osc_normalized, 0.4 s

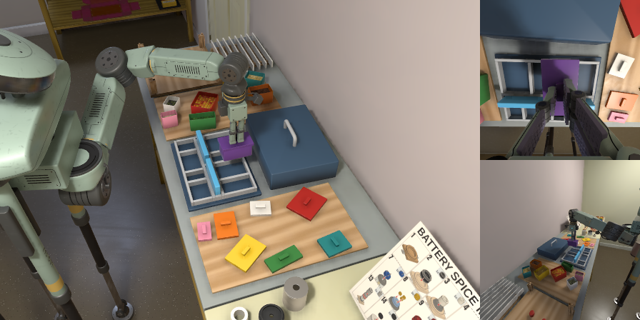R 633 216 165, 1 1 -100, 26 -97 -1, 10. Base. Camera 602 -815 1082, 3 71 -70, 100 -5 -1

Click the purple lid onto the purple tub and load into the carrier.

[-0.005, -0.372, -0.047, -0.003, 0.005, -0.032, 0.99, 0.000, 0.000, 0.000]
